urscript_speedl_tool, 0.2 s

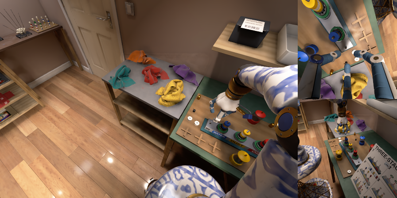R 334 535 330, 0 100 0, -100 0 4, 38, tips 0 -27 147, 24 14 147, -23 13 146. Base. Camera 683, 0 78 63, 100 0 0

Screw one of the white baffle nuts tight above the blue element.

speedl(in_tool([-0.115, 0.216, 0.192, 0.03, 0.02, -0.18]), a=5)
rq_move(187)
set_thumb([0.000, 0.000, 0.000])
set_index([0.000, 0.000, 0.000])
set_middle([0.000, 0.000, 0.000])
set_base([0.000, 0.000, 0.00])
